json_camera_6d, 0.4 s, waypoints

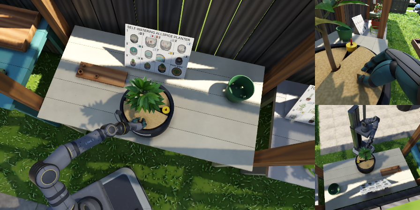R -89 78 1189, 21 -36 91, 94 34 -8, 8, tips 13 29 104, 17 49 105, 4 50 105. Base. Camera 1395, 0 -28 -96
{"arm": {"position": [-0.089, 0.078, 1.189], "rotation": [0.276, -0.871, -0.406, 0.939, 0.335, -0.081], "gripper": 0.008, "thumb": [0.013, 0.029, 0.104], "index": [0.017, 0.049, 0.105], "middle": [0.004, 0.050, 0.105]}, "base": [0.000, 0.000, 0.000]}

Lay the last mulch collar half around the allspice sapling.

{"arm": {"position": [-0.088, 0.082, 1.199], "rotation": [0.272, -0.871, -0.410, 0.940, 0.331, -0.081], "gripper": 0.000, "thumb": [0.014, 0.038, 0.101], "index": [0.017, 0.042, 0.103], "middle": [0.004, 0.047, 0.104]}, "base": [0.000, 0.000, 0.000]}
